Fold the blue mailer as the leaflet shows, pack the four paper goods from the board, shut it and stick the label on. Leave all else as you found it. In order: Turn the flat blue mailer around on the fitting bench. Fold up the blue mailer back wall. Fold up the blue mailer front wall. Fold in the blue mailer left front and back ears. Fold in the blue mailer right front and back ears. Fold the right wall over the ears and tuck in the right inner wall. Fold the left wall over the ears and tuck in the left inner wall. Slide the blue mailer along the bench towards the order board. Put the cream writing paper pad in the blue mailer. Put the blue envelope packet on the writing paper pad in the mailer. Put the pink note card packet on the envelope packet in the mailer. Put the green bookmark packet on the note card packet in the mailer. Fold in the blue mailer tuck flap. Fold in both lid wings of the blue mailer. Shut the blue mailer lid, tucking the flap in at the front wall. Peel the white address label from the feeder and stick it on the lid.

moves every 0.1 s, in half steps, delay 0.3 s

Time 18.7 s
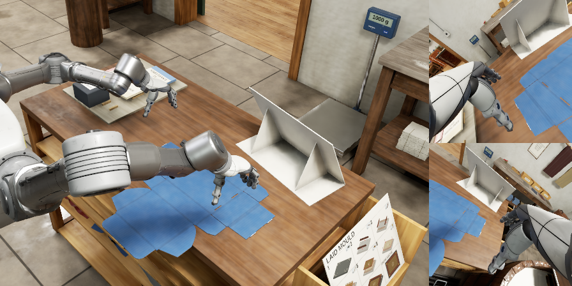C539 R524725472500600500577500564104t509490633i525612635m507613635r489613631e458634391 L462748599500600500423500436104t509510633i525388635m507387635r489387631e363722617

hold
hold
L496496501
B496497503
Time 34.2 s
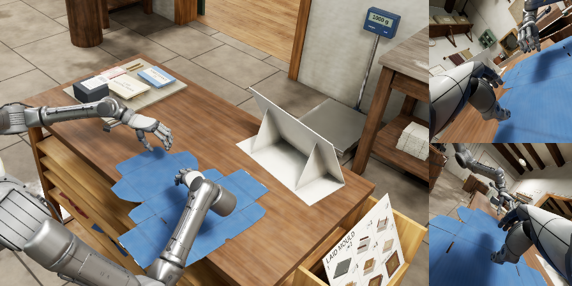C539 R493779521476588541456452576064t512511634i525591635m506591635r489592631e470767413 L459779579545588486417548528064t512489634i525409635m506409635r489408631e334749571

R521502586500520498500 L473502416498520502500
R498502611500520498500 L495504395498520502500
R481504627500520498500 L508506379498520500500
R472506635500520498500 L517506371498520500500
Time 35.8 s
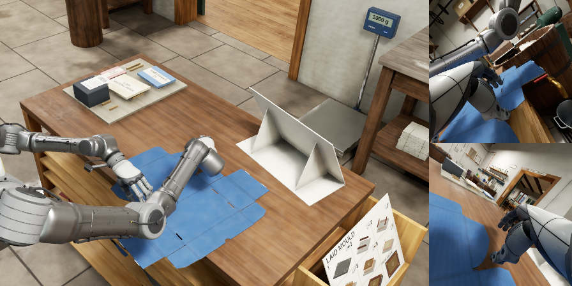C539 R501792584494588547489453588064t512511634i525591635m506591635r489592631e462752465 L450791519535588469434547558064t512489634i525409635m506409635r489408631e331762560

Rt500498500
hold
hold
Rt500497501 L500498500
L502500502
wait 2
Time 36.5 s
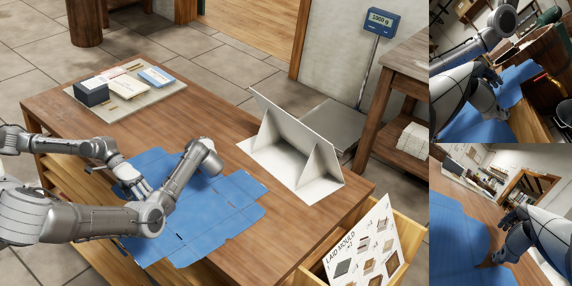C539 R501793584495588546489453588062t512512634i525591635m506591635r489592631e462752465 L450793519535588469434547558064t512489634i525409635m506409635r489408631e331763560

Rt499496500
L500498498
R492504492 L506498501
R485504477500496502500 L522498507
R484504467500494502500t499495499 L527498521
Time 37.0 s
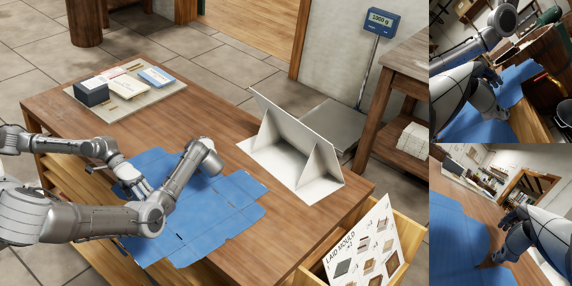C539 R501792584495588546489453588063t512512634i525591635m506591635r489592631e462752465 L451793520535588469434547558064t512489634i525409635m506409635r489408631e331763560

R498502464 L515498542
R512502469t499493499 L498498564500498500500
R523502476 L493496588502494498500
R529504481t499495500 L491496600504490499500t498509500
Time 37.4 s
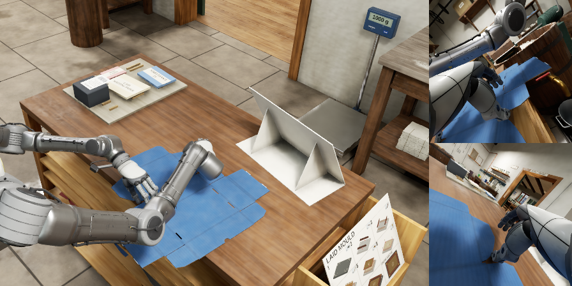C539 R499793580493588546488453588061t513514634i525591635m506591635r489592631e462755461 L454793522535588468434547558064t512489634i525409635m506409635r489408631e334762560

R524504478 L485504589502486500500t499507500
R514502470 L484504585502482500500t499509500
R509502465500498500500t499493500 L488504583502478500500t498510500
R502502465500496500500 L493504581502476500500t498511500
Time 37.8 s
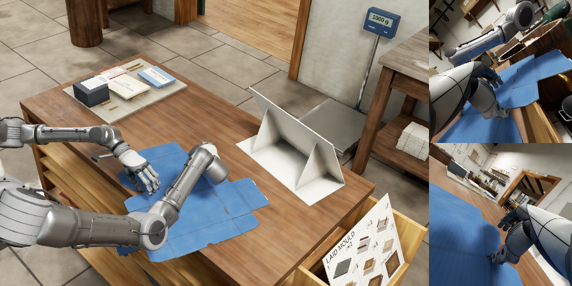C539 R504793575493588546487453587063t512512633i525591635m506591635r489592631e464755458 L453792539537588470431547554059t513484634i525409635m506409635r489408631e332758564

R499502466500496500500t499493500 L498504584500476500500t498511500
R493502467500494500500 L502506585500474500500t498511500
R489502468t499493500 L508506582500472500500t498511499
R486504472500494502500 L514506583500472500500t498512499
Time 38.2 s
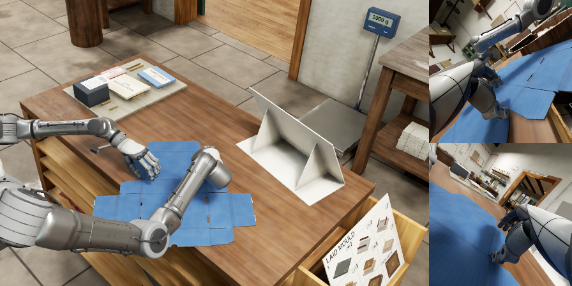C539 R505792569493588546486453587063t512512634i525591635m506591635r489592631e466757453 L452792556541588477423547543061t513486634i525409635m506409635r489408631e327756566

R485504479 L520506580500474500500
R484504481500496502500 L526506580502476500500t498512500
R478504482500496500500 L530508579502480500500
R474506483500494500500 L528508572502486500500
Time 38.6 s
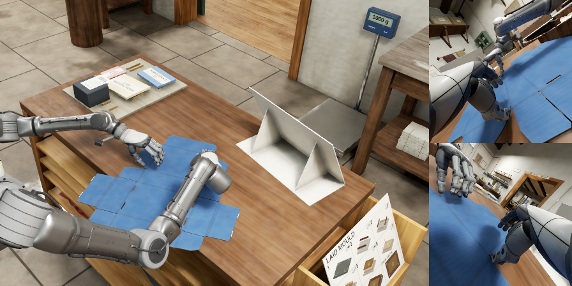C539 R503792563491588546483453587064t512511634i525591635m506591635r489592631e466761447 L454792574545588484416547528063t512488633i525409635m506409635r489408631e327755567

R475506487 L525510556502490500500
R485504489500496502500 L513508542502492500500
R503502487t499494500 L497504533t499508500
R519490485500500502500 L486492530
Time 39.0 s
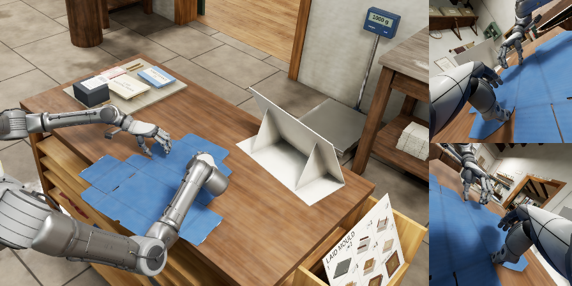C539 R499792560491588546480453586064t512511634i525591635m506591635r489592631e465763443 L461792589546588490413547518066t512491634i525409635m506409635r489408631e335752568

R525466484 L484470528500498498500t500502500e491482516
R520448487t500499500 L486452520t500498500e488476519
R510446490t501504500 L489446506t501493500
R501458494t501505500 L494458499t501494500
